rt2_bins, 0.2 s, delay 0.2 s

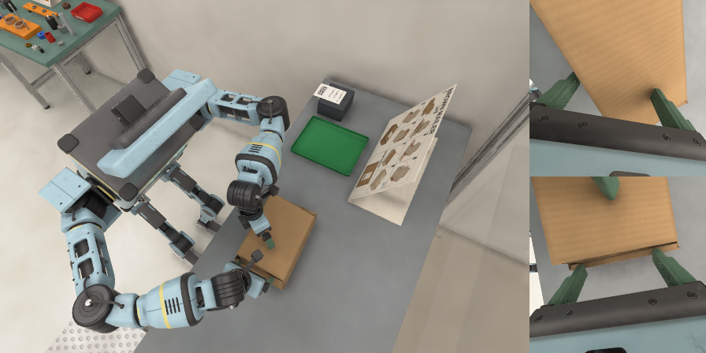R 595 -109 906, -5 45 -89, 99 12 0, 100. L 546 8 926, 18 1 -98, 87 -47 16, 108. Base. Camera 814 -254 1864, -34 39 -86, 82 56 -7

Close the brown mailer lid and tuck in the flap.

0 128 128 128 128 128 128 22 121 127 121 128 128 128 8 128 128 128
